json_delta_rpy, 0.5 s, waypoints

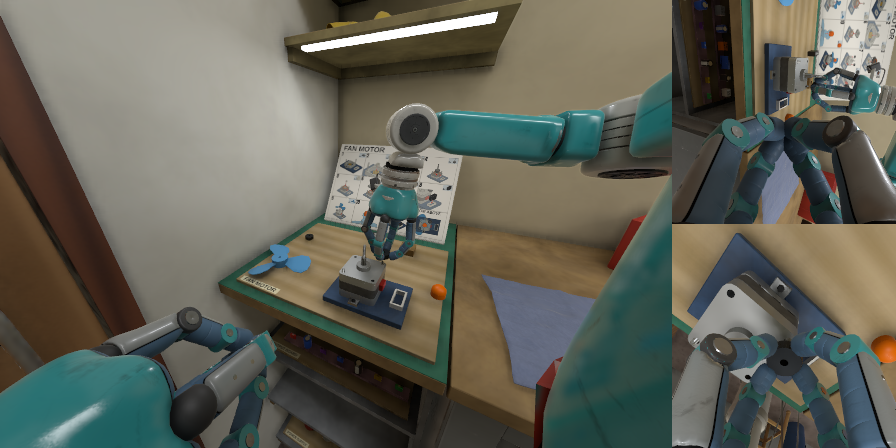R 346 -386 1008, 6 9 -99, -96 -26 -8, 20, tips 0 -16 123, 16 0 123, 0 17 123, -17 0 123. L 265 -92 1077, 46 -76 -46, 74 4 67, 3, tips 0 8 122, 7 0 122, 0 -8 123, -7 0 122. Base. Head -44 24. Camera 142 -64 1229, 66 -63 -41, -69 -72 0

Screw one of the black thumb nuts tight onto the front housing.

{"right": {"position": {"x": 0.4, "y": 0.6, "z": -12.5}, "grip": 0.04, "thumb": {"thumb_x": 0.0, "thumb_y": 11.5, "thumb_z": -5.8}, "index": {"index_x": -15.5, "index_y": 0.0, "index_z": -8.2}, "middle": {"middle_x": 0.0, "middle_y": -17.7, "middle_z": -9.1}, "ring": {"ring_x": 16.6, "ring_y": 0.0, "ring_z": -8.5}}, "left": {"position": {"x": -0.1, "y": 0.0, "z": 0.0}, "grip": 0.00, "thumb": {"thumb_x": 0.0, "thumb_y": -2.0, "thumb_z": -1.1}, "index": {"index_x": -3.5, "index_y": 0.0, "index_z": -1.9}, "middle": {"middle_x": 0.0, "middle_y": 4.2, "middle_z": -2.1}, "ring": {"ring_x": 3.5, "ring_y": 0.0, "ring_z": -1.9}}, "head": {"pan": 0.1, "tilt": -0.1}}
